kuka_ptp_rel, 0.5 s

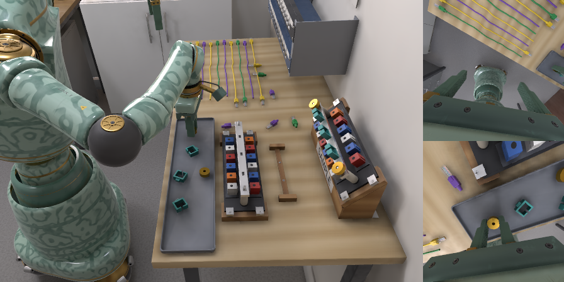R joints 88 56 -77 115 119 -113 -60, 481 -256 30, -1 0 -100, -42 -91 0, 23. L joints 136 21 -99 101 -94 106 -136, 457 48 227, 0 0 -100, 0 -100 0, 110. Torso joints 205. Camera 360 -968 625, 18 72 -67, 96 -27 -4

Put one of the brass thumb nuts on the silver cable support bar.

R: PTP_REL {A1 6.62, A2 -6.20, A3 8.50, A4 -23.68, A5 11.92, A6 -17.33, A7 -44.11}
R: GRIP(0.0)
